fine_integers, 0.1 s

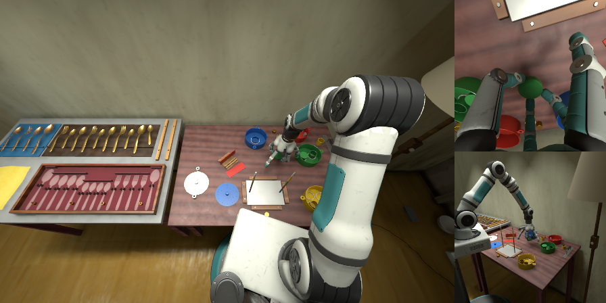R 547 99 76, 0 1 -100, 76 64 0, 41, tips 0 -28 147, 95 -31 142, 17 23 146, -17 23 147, -95 -31 142. Base. Camera 9 210 847, 51 17 -84, 32 -95 0
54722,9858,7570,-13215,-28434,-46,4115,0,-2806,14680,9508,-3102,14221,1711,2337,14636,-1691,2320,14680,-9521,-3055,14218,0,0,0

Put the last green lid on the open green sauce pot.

57269,5274,8573,-11972,-29007,32,2645,0,-2195,14457,9430,-3060,14266,1424,1947,14452,-1385,1877,14484,-9443,-3013,14262,14,27,1
